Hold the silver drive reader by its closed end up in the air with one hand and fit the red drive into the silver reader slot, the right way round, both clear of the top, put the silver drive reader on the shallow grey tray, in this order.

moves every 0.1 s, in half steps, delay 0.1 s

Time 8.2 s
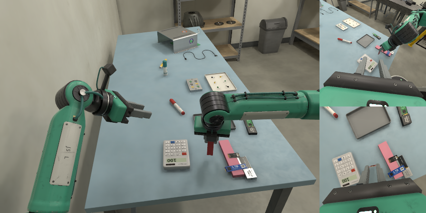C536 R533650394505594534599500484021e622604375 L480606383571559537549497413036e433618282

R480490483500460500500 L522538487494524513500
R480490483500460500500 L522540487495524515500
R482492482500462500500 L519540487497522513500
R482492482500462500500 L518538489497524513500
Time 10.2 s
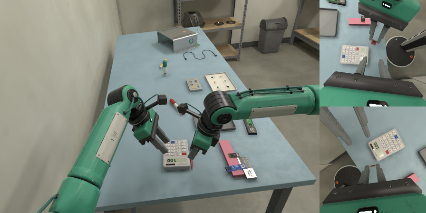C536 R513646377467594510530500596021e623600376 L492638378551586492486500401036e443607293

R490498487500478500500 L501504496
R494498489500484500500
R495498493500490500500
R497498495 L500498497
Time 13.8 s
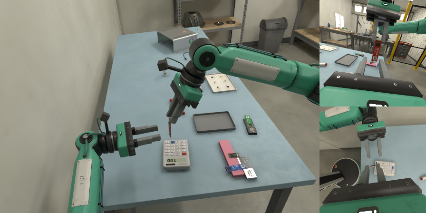C536 R497610385454588489476500597021e608593384 L486624383597494523523500403036e449635279

R478462513499488504500 L489478504509486465500
R481466510499488504500 L489480501509486465500
R485472508500490503500 L489482501510488469500
R486478507500492503500 L492484501509492474500
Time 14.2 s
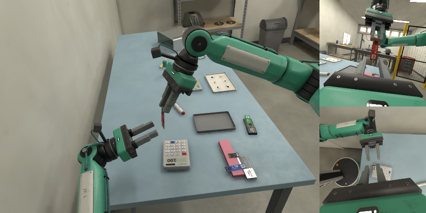C536 R493603388453587484468500595021e603592386 L483620384590469530532500405036e455640277

R490482505 L492488501507494480500
R493486505502498501500 L493490499505494485500e522502505
R494490500502498501500 L497494497502496491500
R497494497500498500500
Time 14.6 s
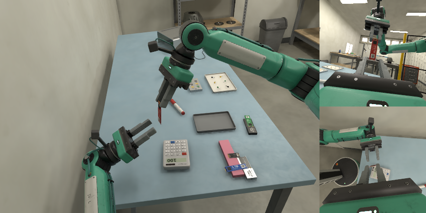C536 R491600390453586483465499594021e600591386 L482618384585458532536499407036e460642277

L498496496501500498500
hold
hold
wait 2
L508494499500500500496
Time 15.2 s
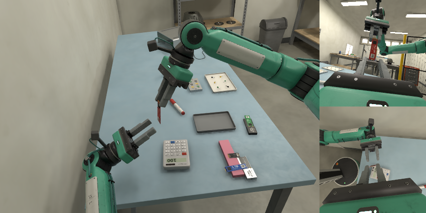C536 R491600390453586483465500594021e600591387 L482618384584457532536500407036e460642277

L517490504
L523488507
L523488507503500500500e501488511
L522490505e498490509
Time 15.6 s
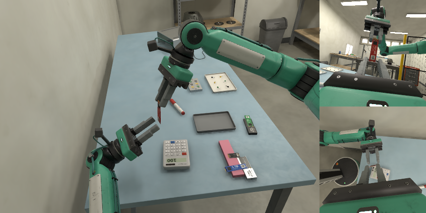C536 R491600390453586483465500594021e600591387 L486616386584457532535500406032e461641278

L519494503e496492507
L513496500
L507496498
L505496497
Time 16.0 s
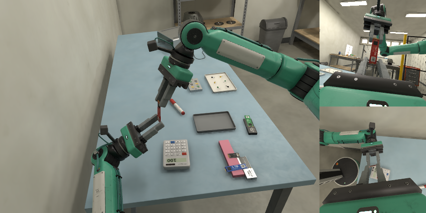C536 R491600390453587483465500594021e600591387 L488616387584457532536501407032e461640278

hold
hold
L500498497500500500468
hold
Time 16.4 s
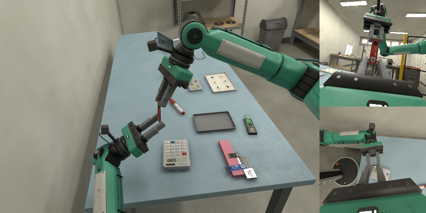C536 R491600390453586483465500594021e600591387 L489616387584457532535500407032e461640279

hold
hold
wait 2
R500498497500500500513
hold
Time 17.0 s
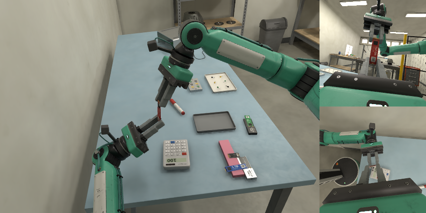C536 R491600390453586483465500594024e600591387 L489616388584457532535500407021e461640279

hold
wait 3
R510496503500500500507
R524496512500502500514
R540498521501510498500
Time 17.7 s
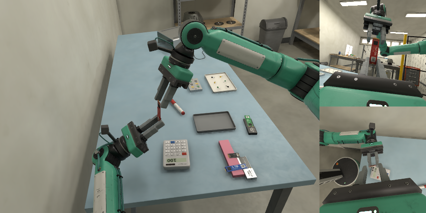C536 R492600391453586483465500594048e602591386 L489616388584457532536500407021e461640279

R550504525501520498500 L501498496
R559512524501530498500 L502500494498502506500
R561520518501536496500 L505506494495504512500
R562526511501540496500 L505510494494504519500
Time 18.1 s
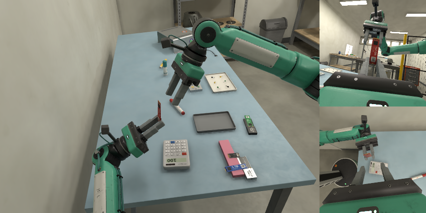C536 R503602396452587491481500598048e615589382 L489616387586459532535500406021e460640278

R560530507501540496500 L505516494492506525500
R560534501500538494500 L507518492491508529500
R558538497498538496500 L508520491491510535500
R556540493498540496500 L509520489491510535500
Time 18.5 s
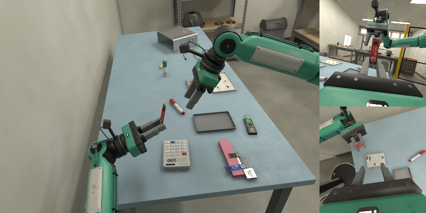C536 R516609398454589505510500600048e630586376 L491620387593478529530500405021e454637279

R557542489498540496500 L506522490490508536500
R554542483498538496500 L506522490491508535500
R554542480500538497500 L505522491493510536500
R552544479500538497500 L505522491493510536500
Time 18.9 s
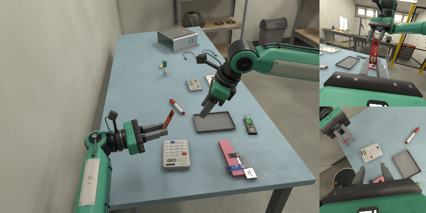C536 R528619396459590517538500592048e642581368 L493625385597504523523500403021e447631281

R552546476498540496500 L505522491493508536500
R550546472498540496500 L503522490494508534500
R551548468498540496500 L503522490496510536500
R551548465497538497500 L503520490496510536500
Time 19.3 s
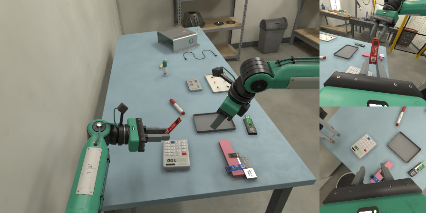C536 R538627392466591526560500580048e647577363 L494630384595527517518500402021e443626282

R550548464497538497500 L503520490496510536500
R548550462495540496500 L501520490497510537500
R547552458495540496500 L499520492497508537500
R546552455497540497500 L498520490497508537500
